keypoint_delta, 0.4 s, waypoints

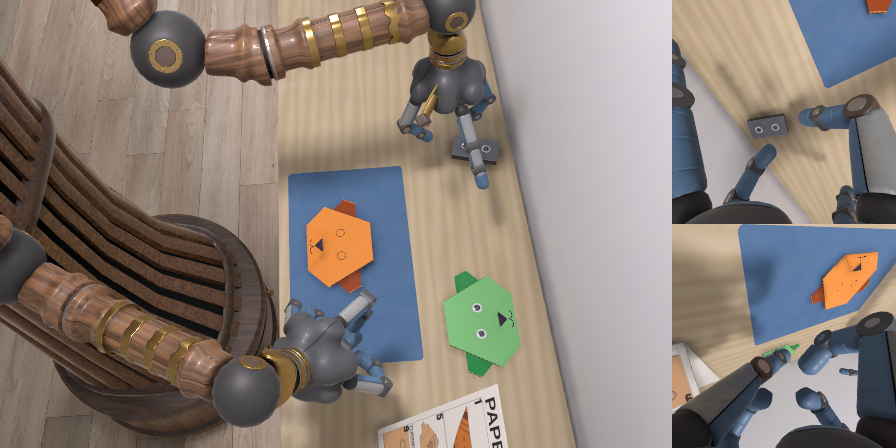R -29 968 316, 43 76 48, 52 -64 56, 15, tips 0 0 179, 34 0 132, 0 34 132, -34 0 132. L 150 965 712, 9 99 -7, -94 6 -33, 49, tips 0 39 171, 146 0 158, 0 -29 163, -144 0 160. Base. Camera 1077, -5 88 47, 100 6 0

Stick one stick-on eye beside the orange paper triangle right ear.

R500500500497503498502497503t500499500i500500500m500500500r500500500 L530516505503497512463505516t500487492i499500500m500505500r498500498 B500500500
